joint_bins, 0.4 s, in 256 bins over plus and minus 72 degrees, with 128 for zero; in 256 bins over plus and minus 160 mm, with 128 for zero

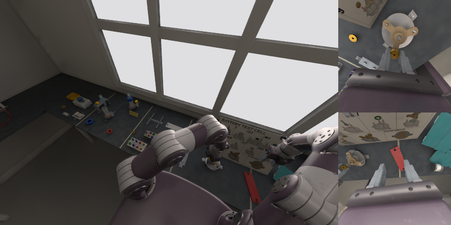R joints 25 45 5 94 0 36 150, 460 -374 225, -1 0 -100, 10 -100 0, 50. L joints -40 55 23 76 0 25 161, 400 -94 96, 0 0 -100, -85 -53 0, 24. Torso joints 899. Base. Camera 15 31 913, 60 28 -75, 42 -91 0

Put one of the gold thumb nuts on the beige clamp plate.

128 128 128 128 128 128 128 136 127 131 128 126 127 129 130 42 128 128 128 128
